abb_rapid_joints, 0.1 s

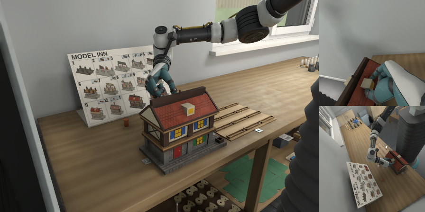R joints 6 55 72 116 -82 -23, 366 -392 161, -31 74 -59, 93 37 -3, 13, tips 15 26 125, 15 65 126, 6 43 67, -10 41 60, -22 40 54. Torso joints 463. Base. Camera 538 207 400, -21 -89 -40, -97 24 -2
MoveAbsJ [5.9,55.0,72.2,115.7,-82.4,-23.4], vmax, fine, tool0;
g_MoveTo 13.4;
Set_thumb [14.6,25.8,124.6];
Set_index [15.4,65.0,125.8];
Set_middle [6.4,43.4,66.8];
Set_ring [-9.8,41.2,59.9];
Set_little [-21.8,40.3,54.0];
Set_torso [462.7];
Set_base [0.0,0.0,0.0];

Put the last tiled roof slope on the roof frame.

MoveAbsJ [4.1,55.6,72.9,117.7,-80.1,-24.6], vmax, fine, tool0;
g_MoveTo 0.0;
Set_thumb [14.9,31.3,123.6];
Set_index [16.1,59.6,124.6];
Set_middle [6.4,44.2,66.4];
Set_ring [-10.0,41.9,59.2];
Set_little [-21.5,40.3,54.0];
